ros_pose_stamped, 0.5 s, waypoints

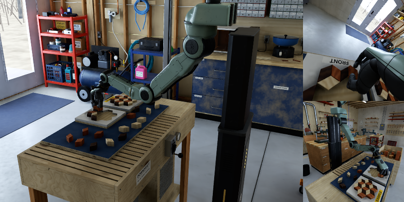R 795 -209 68, -1 1 -100, 87 -49 -2, 13, tips 23 33 129, 23 77 131, 8 54 76, -13 51 67. Base. Camera -304 1361 827, 39 -85 -36, -91 -41 0
pose: {position: {x: 0.7952, y: -0.2095, z: 0.0684}, orientation: {x: -0.863, y: -0.506, z: 0.001, w: 0.009}}
gripper: {position: 0.0134}
thumb: {thumb_x: 0.0227, thumb_y: 0.0332, thumb_z: 0.1293}
index: {index_x: 0.0233, index_y: 0.0772, index_z: 0.1307}
middle: {middle_x: 0.0080, middle_y: 0.0541, middle_z: 0.0759}
ring: {ring_x: -0.0134, ring_y: 0.0512, ring_z: 0.0670}
base: {forward: 0.0000, left: 0.0000, turn_left: 0.000}

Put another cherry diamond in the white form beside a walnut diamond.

pose: {position: {x: 0.7958, y: -0.2097, z: 0.0584}, orientation: {x: -0.863, y: -0.506, z: 0.001, w: 0.009}}
gripper: {position: 0.0000}
thumb: {thumb_x: 0.0226, thumb_y: 0.0392, thumb_z: 0.1266}
index: {index_x: 0.0243, index_y: 0.0695, index_z: 0.1275}
middle: {middle_x: 0.0081, middle_y: 0.0533, middle_z: 0.0764}
ring: {ring_x: -0.0133, ring_y: 0.0513, ring_z: 0.0670}
